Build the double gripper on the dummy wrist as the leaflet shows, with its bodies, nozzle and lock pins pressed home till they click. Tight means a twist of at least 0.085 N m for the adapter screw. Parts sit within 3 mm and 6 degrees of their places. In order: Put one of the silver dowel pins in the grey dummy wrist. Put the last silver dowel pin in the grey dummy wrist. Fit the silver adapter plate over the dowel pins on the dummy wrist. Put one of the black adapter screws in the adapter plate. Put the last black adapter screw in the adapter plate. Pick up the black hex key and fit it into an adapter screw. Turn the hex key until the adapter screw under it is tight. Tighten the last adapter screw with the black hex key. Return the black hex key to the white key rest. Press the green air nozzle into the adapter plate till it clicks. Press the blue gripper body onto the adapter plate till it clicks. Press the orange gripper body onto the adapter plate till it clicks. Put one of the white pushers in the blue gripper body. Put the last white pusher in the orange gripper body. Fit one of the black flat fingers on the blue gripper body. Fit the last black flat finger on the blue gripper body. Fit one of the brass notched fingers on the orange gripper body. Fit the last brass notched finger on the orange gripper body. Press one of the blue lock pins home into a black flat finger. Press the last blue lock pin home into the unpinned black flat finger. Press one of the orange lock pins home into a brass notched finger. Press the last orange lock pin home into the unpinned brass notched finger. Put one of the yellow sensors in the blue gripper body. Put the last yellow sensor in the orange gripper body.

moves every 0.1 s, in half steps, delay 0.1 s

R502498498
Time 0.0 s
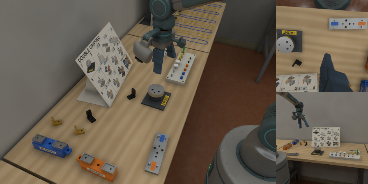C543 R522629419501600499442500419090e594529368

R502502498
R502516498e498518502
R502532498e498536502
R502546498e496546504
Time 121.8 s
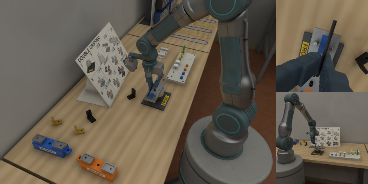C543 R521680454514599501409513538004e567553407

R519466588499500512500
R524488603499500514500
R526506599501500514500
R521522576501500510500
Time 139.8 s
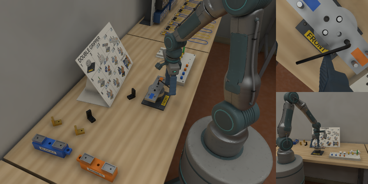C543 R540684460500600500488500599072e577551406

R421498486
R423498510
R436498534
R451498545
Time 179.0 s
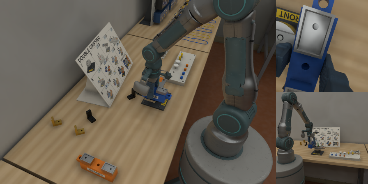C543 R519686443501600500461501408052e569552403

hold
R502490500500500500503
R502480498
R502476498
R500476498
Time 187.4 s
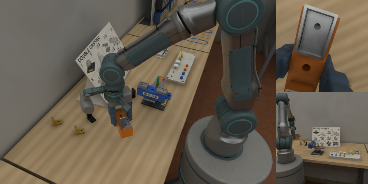C543 R484666389500600499405500468044e565551386

R558444600502566498500
R560448600502568498500
R560452602502568498500
R560454604502570498500
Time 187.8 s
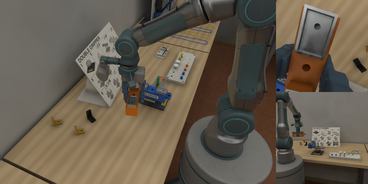C543 R495655409500600499401500516044e578548389

R560458604502570498500
R562464605502572496500
R562470607502572496500
R562474609500572498500
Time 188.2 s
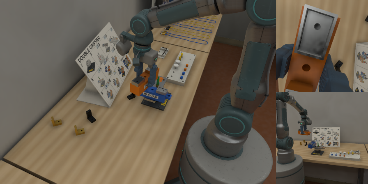C543 R509647434500600499426500567043e585548390

R562482609500572498500
R564490609502572498500
R562500609502572498500
R562512607502572498500
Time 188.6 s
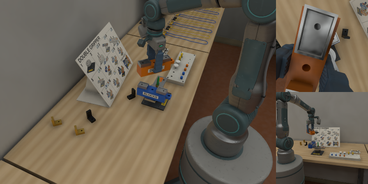C543 R519645453499600499464501593043e585548392

R558530602500570498500
R555546596500566498500
R548568583500556498500
R540586566502546498500
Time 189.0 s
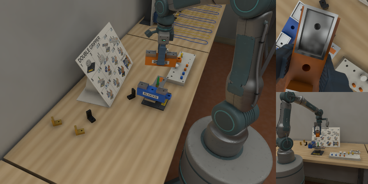C543 R531651475499600499513501599043e580550403

R528598545502532498500
R516596526500518498500
R509578511500508500500
R504556502
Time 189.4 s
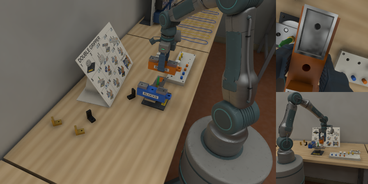C543 R537672486501600500538500593044e575554417

R500526496
R500506496
hold
hold
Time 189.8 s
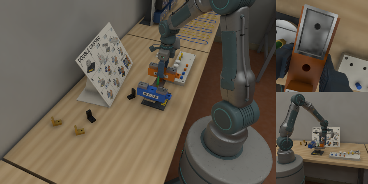C543 R537680487500600500539500592044e573556421

R500494498498502500500
hold
R498496496
R498502496498500502500
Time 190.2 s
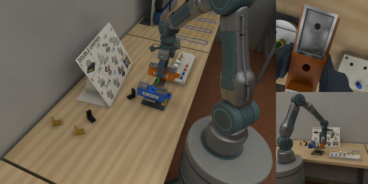C543 R537680487500600500539500592044e573556422

R498506496
R498504498
R498500498
R500500496
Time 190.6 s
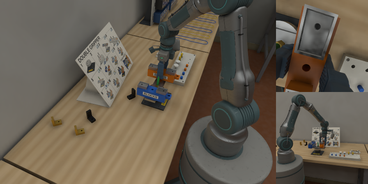C543 R537682487500600499539501592043e572557423

R500500496
R500502498
hold
R500496498
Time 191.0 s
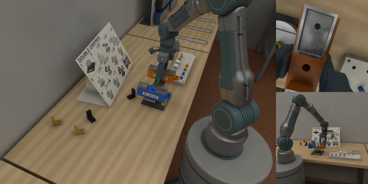C543 R537684487500600499539501592043e572557424

hold
hold
R500498496500500502500
R500502496
R500504498
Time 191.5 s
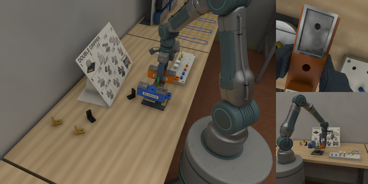C543 R537685487499600499539501592043e572557424

R500504498
R500504498
R500506496
R500512496
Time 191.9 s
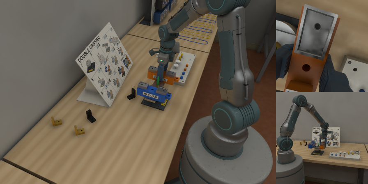C543 R537686487499600499539501592044e571558425

R500518496
hold
hold
R500504498
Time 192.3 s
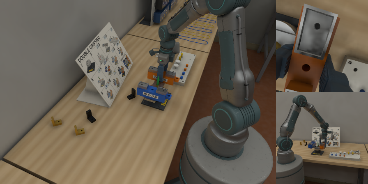C543 R537686487499600499539501592044e571558426

R500492498
R500488498
hold
hold
